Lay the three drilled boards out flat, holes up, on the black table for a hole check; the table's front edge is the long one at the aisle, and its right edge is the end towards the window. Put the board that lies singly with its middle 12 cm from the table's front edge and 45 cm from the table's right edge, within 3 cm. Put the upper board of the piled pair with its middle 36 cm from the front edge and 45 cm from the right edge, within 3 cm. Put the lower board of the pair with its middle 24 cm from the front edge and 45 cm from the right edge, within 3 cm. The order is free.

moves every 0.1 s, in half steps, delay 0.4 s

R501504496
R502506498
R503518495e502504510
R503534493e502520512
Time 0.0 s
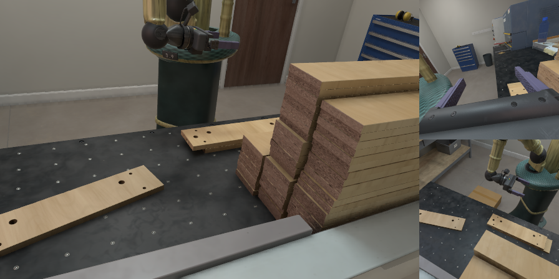C531 R520561510589509545546497411110e461487514

R501546494e500532510
R501552496e499538504
R502554498e499536504
R502548498e500532508
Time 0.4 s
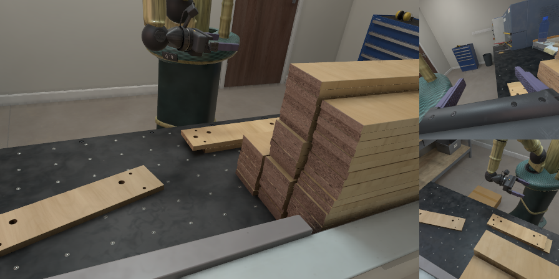C531 R520564510589509545546497411110e461489514

R502544498e500530510
R500542498e502530510
R500542498e502528512
R502544498e502530510
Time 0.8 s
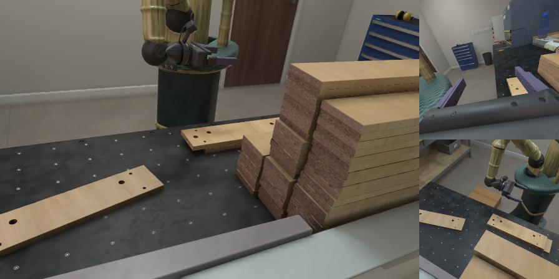C531 R520574510589509545546497411110e461499513

R502542498e500528510
R501542496e500528510
R501536496e503524514
R501524496e504514520
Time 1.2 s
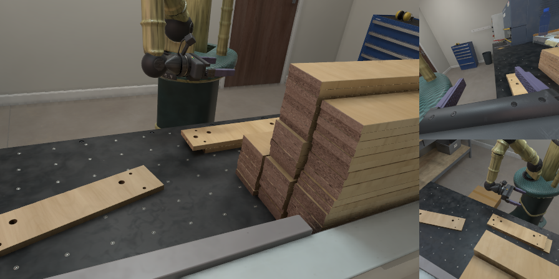C531 R520583510589509545546497411110e461508513

R502510498
hold
hold
hold
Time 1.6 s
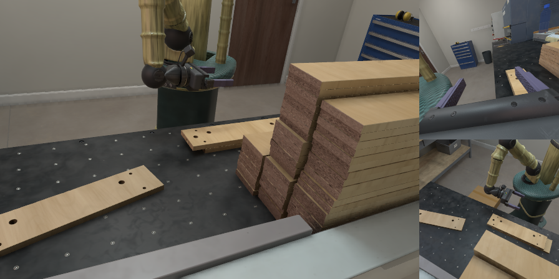C531 R520591510589509545546497411110e461516513

hold
R495506483500510502500
R487510466499520504500
R481514453499528504500
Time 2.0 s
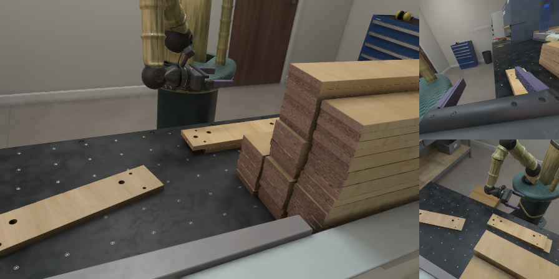C531 R520591510589509545546497411110e461517514

R477516443499534506500
R474516440499536506500
R474516438499536506500
R474518438500536508500
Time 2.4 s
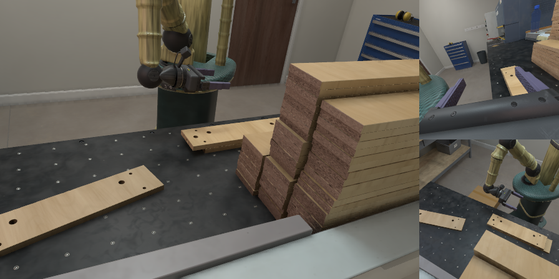C531 R518592507592510539539497408110e460517515

R472518438500538508500
R472516440500538508500
R470516439502538508500
R470516439502536508500
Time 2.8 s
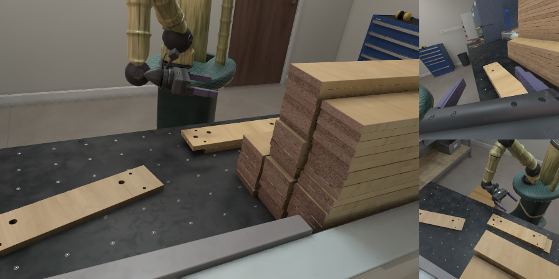C531 R512595493598515510511498401110e455517516

R470516439501536506500
R468516439501538506500
R468518441504538507500e509486513
R468518441504536507500
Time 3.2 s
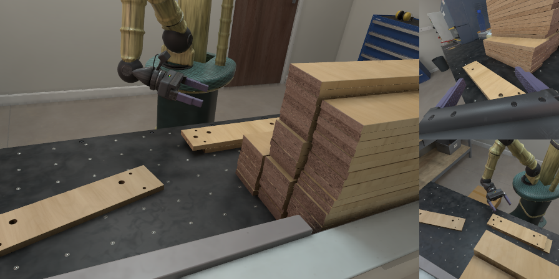C531 R506597482597520486486498401110e452515518

R468516441504536507500
R466516441503538506500
R466516443505538505500
R466518441505538507500
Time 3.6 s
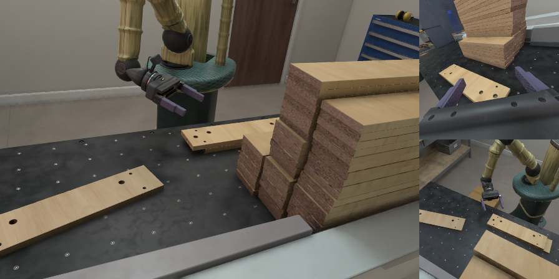C531 R498600469588524460459498409110e452515519

R466518441505536507500
R464518444505536505500
R464516444505538505500
R464516444507538505500
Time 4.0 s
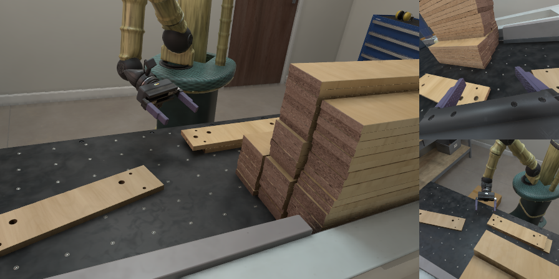C531 R490603456571530436433499425110e453515519

R463516444507538505500
R463518444505538503500
R463516446505538503500
R463516446507538503500
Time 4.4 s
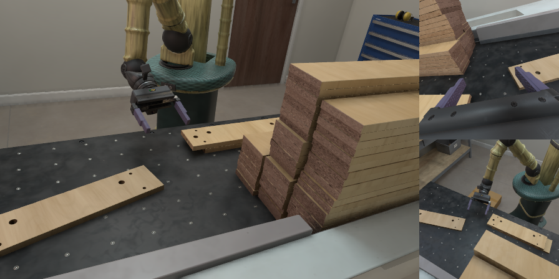C531 R482606444550535421416499447110e456515518

R465516448507536503500
R471514457507530503500
R477514466505524503500e552498496
R478514472504520501500e586504491
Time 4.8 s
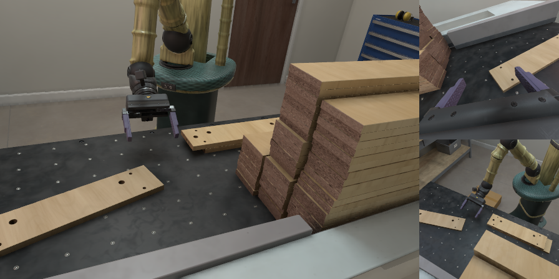C531 R474608434529538412405499469110e462516515

R480512471504520501500e616514489
R480510469504522501500e633526492
R477508468502524502500e631540494
R477506466502524502500e615546496
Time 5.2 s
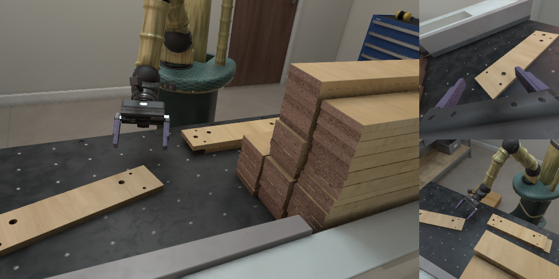C531 R466611425506543410400499493110e470518512

R471508459504528501500e605556496
R464512454506534501500e588562493
R464514450504538501500e564558492
R464514450504540501500e539548490
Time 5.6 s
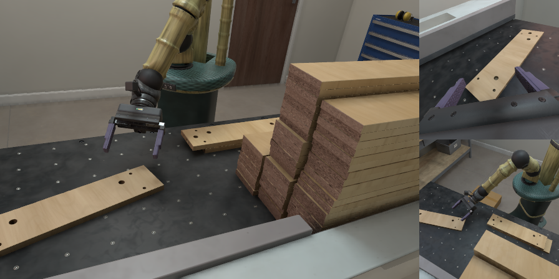C531 R462612420494545411400500506110e495526508

R464516452506538499500e520542488
R464516452506538497500e503536485
R464518454506538499500
R464518454506536499500
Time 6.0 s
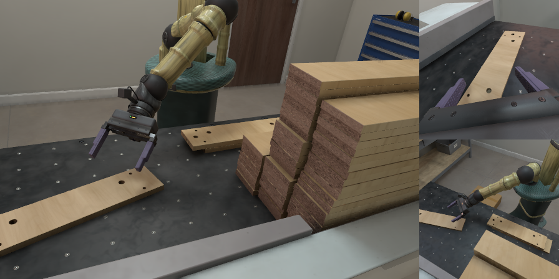C531 R455614411474549417404500529110e511540504

R466516454506536497500e452520475
R469516455504534497500e442520475
R475512464502528498500
R480510473502520498500
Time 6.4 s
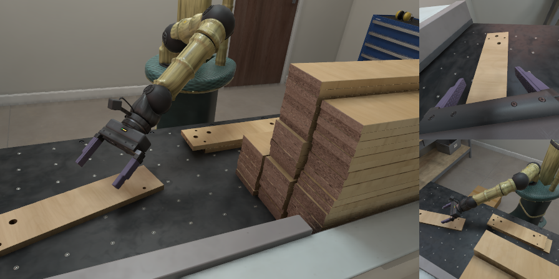C531 R446617400451554431418500558110e510550499

R491506483502510500500
hold
R501504496500500500500
hold
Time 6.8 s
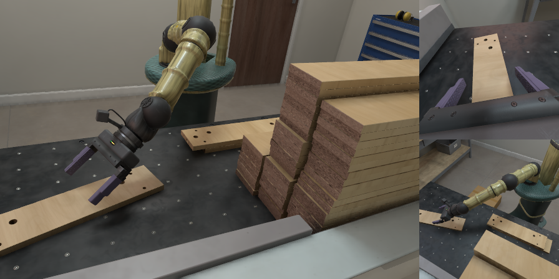C531 R440619392438557446434500575110e497557492

hold
hold
R503504493
R502506491
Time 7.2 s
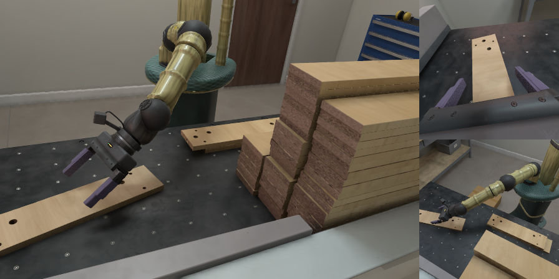C531 R439619392437557448436500577110e494560491

R502508489
hold
hold
R491516485e492494502
R483532477e476510494
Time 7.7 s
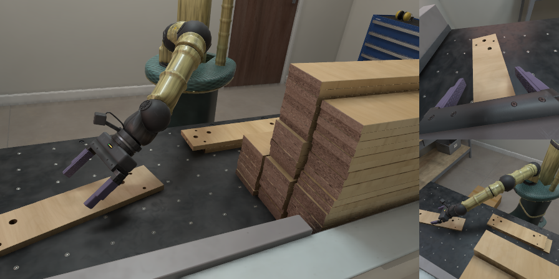C531 R439619391437557448436500577110e494560491

R486542482e480512494
R498542490e494504499
R503534493e503498504
R501526494e507492505
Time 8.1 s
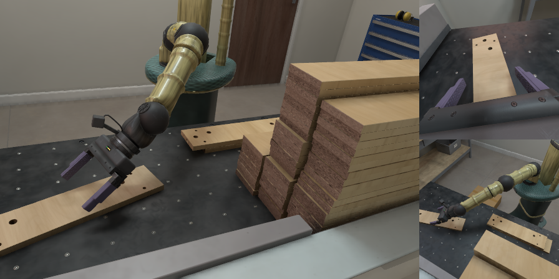C531 R438622389437557448436500577110e492562490

R499514494e509486504
Re509482504
hold
R501504494500500500460
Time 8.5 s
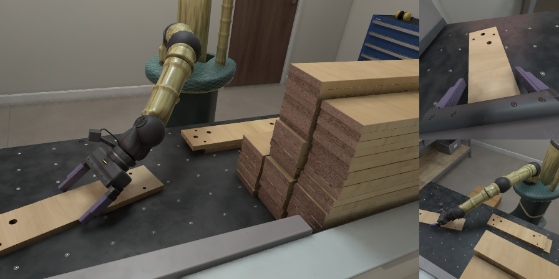C531 R437629388437557448436500577110e487568488

R503504493500500500460
R503504495500500500460
R501504496500500500490
R501502494500500500490
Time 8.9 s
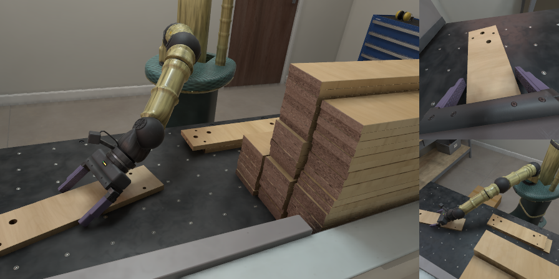C531 R436630388437557448436500577110e487568488

R501492494500500500490
R501478494e502458508
R503460493e498446513
R503452495
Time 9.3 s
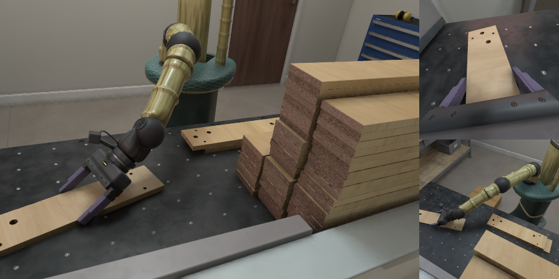C531 R436629388437557448436500577099e487568488

R503470495
R503490495
hold
hold
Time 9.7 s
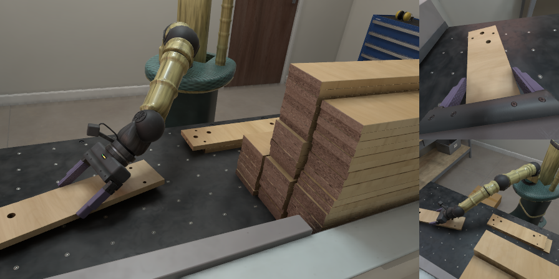C531 R436625388437557448436500577099e486564489

R504488520500504502500
R507478546500508502500
R515474577500510502500
R515482597502514502500
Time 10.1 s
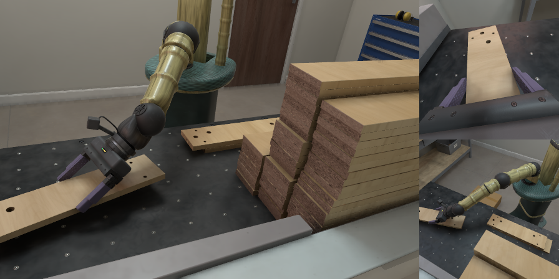C531 R437621388437557448436500577099e485561489

R515490607502516500500
R515496609502516500500e582440555
R515500609502516502500
R515504605500516502500
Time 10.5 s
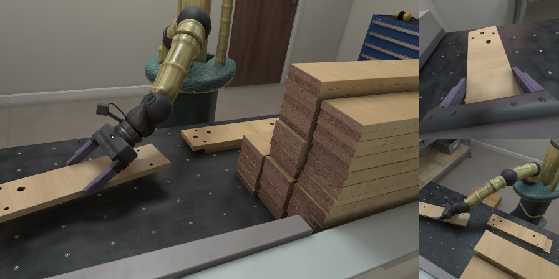C531 R438617398434557450440500580099e493551493

R513508599500514502500
R513516589502514502500
R512526569502512502500
R508534549502508502500
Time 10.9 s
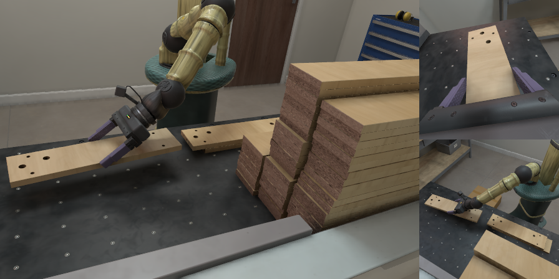C531 R442616425429558460450499587099e509540503

R503542526
R502542508
R502534498
R504524497
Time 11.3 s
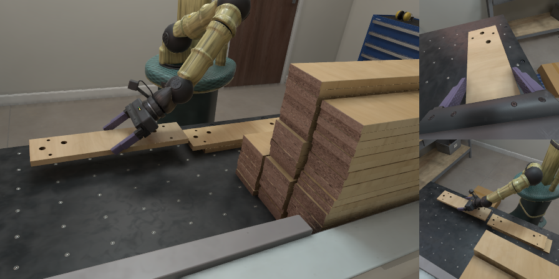C531 R444620443426558466458499591099e521538510

R502516498
R501512496500500500511
hold
R502504498
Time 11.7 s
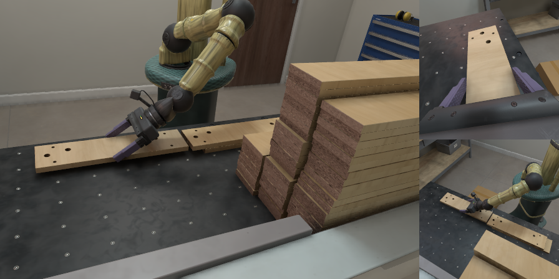C531 R444628445425558467459498591099e525544509

hold
hold
hold
hold
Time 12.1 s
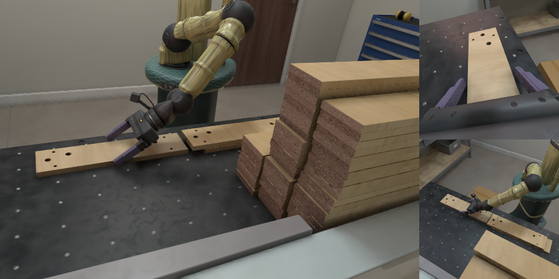C531 R444629445425558467459498591110e525546508

hold
R502504498
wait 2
R504476497500498500500
R509450496500494500500
R522448500500482500500
R533462504500468500500
R542474506500462500500
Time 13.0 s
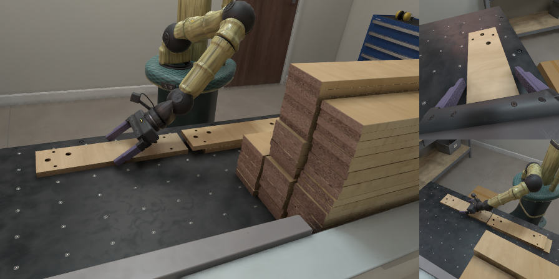C531 R444630445425558467459498591110e526547508

R542482506500462500500
R542488504502462500500e588566552
R544490504502462500500e570562545
R542494506500462500500e556560538
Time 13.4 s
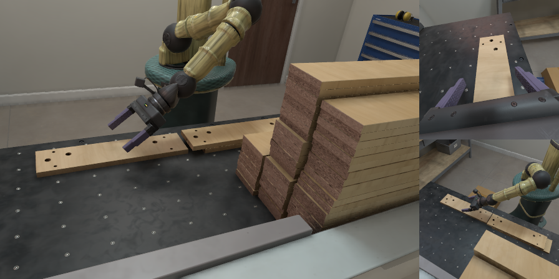C531 R450619446432558455444499583110e531540516

R544500506500462500500
R546502505500462500500
R544504508500462500500
R543504510500462500500
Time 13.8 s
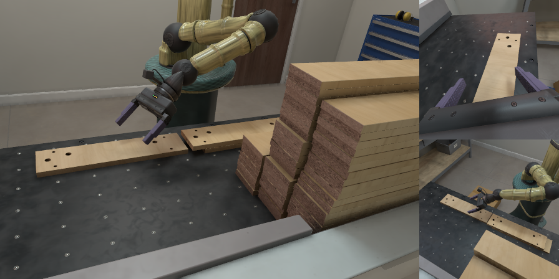C531 R459615448448558438422498563110e547553525

R545506510502460498500
R545506510502460498500e502508502
R545506510502462500500
R545504510502462500500
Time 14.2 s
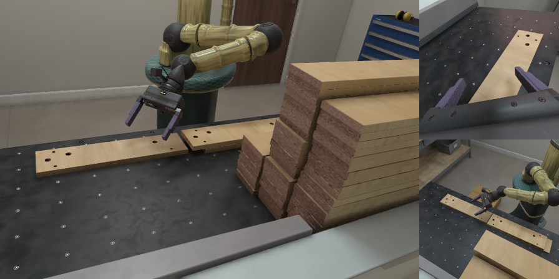C531 R468615451467558425408498538110e554563529

R545504512500462498500
R543506512500462498500e492496491
R545506512502462498500e489496488
R545506513502460500500e489490488
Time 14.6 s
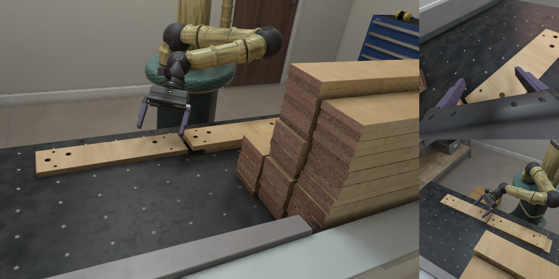C531 R478615454491558419401498510110e554566529

R543504514502460500500e487488486
R543506514502462498500e487492486
R543506514502462498500e489490488
R544506516504460499500e484466489
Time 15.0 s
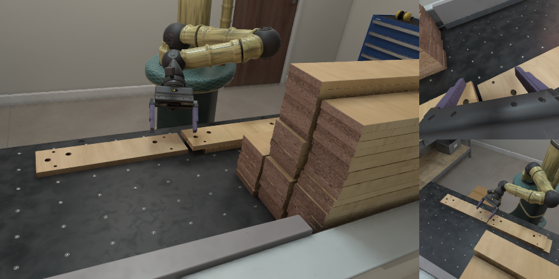C531 R488615457514558420402498481110e552566526

R544504516502460500500e474436491
R544504518502460498500e468428492
R542504518502462500500e467430496
R544504518502462500500e467432500
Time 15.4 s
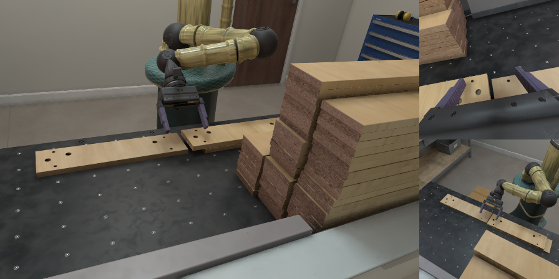C531 R497615461537558427411498454110e549566522

R543504520502460500500e465434501
R541504521502460500500e464438501
R540504519502462500500e464440503
R542504518502462500500e464442505
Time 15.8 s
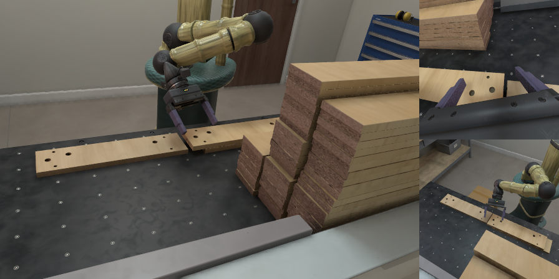C531 R506615465556558441429498430110e543553519

R541504521502460500500e473456505
R539502521502460500500e475462507
R539502521502462500500e483470509
R538504519502462500500
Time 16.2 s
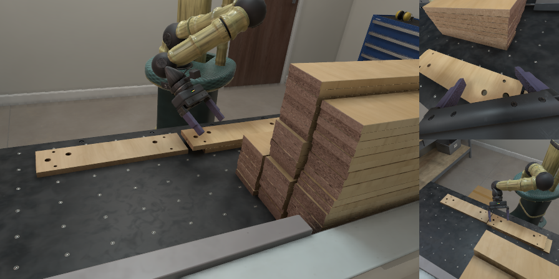C531 R515615470571558460452499412110e535542518

R538504519502462500500e498484509
R537504521502462500500e491478508
R535502522500460500500e498484509
R534504520500462500500
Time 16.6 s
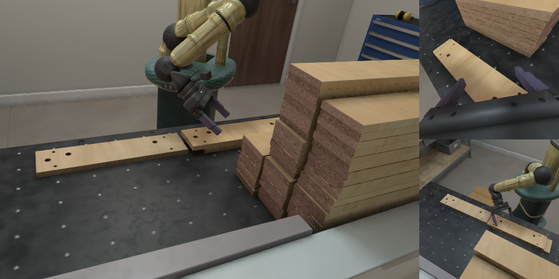C531 R524615475579558483479499402110e529535518

R536506519502462500500e504490511
R534504520502462500500e494482509
R530502517500466500500
R525502513500472500500
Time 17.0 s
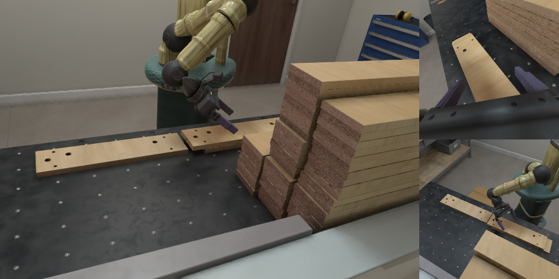C531 R531615479581559504505499400110e527534517

R520504510500480500500
R511504502500490500500
hold
hold
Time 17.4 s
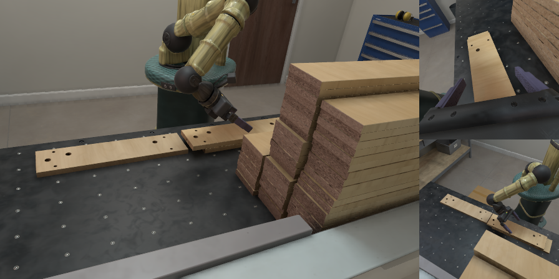C531 R538615485576559528535500406110e527534517

hold
R513520504
R522536510
R518544509502498502500
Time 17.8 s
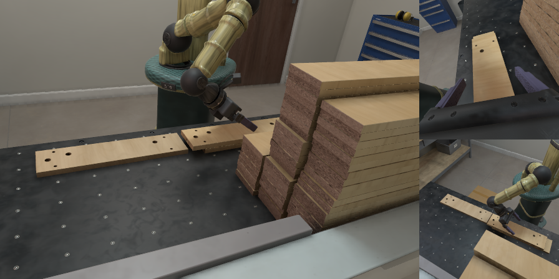C531 R540615486574559533541500409110e528535517

R506544501e516520499
R501536496500500500500
R502526498
R500514498
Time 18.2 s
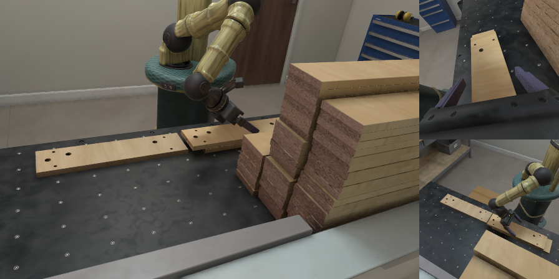C531 R543620487574559533541500409110e530536518

R499508496
hold
R502504498500500500460
R502502498500500500460
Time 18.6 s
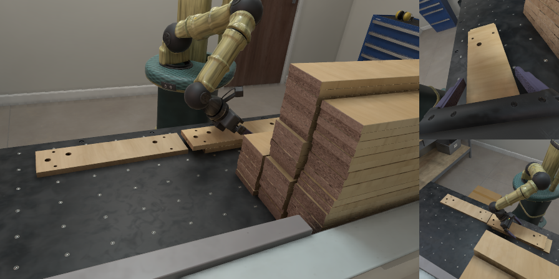C531 R544626488574559534542500409110e531542515

R502502498500500500460
R501502496500500500490
R501500496500500500490
R501490496500500500490
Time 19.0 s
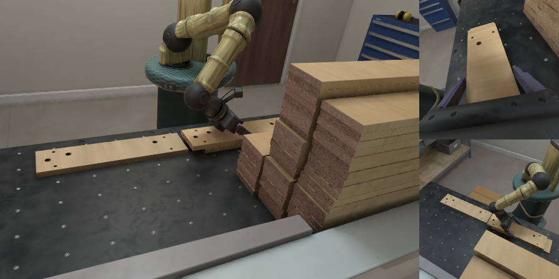C531 R543626488574559534542500409099e531542515

R502476498
R502462498
R499456496e500460529
R499470496
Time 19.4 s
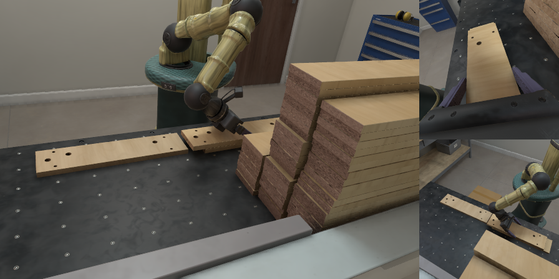C531 R543626487574559534542500409099e531542515

hold
hold
R502502498
R497500496
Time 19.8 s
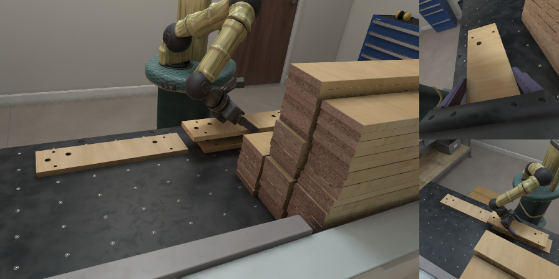C531 R543619487573559534542500409099e530537518

R474500491500506500500
R446500482500514500500
R420498475500520500500e464486483
R405498472500522500500e453486477
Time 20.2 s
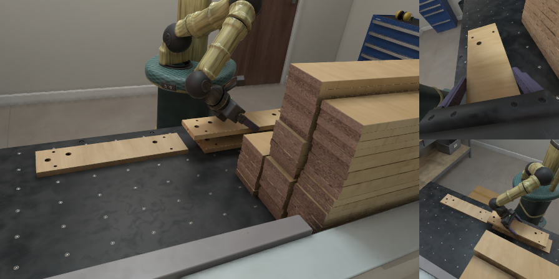C531 R543617488573559534542500409099e530536519

R398500467500526502500e427474472
R399500465502528500500e423474472
R401500462500530500500
R404504460500532502500
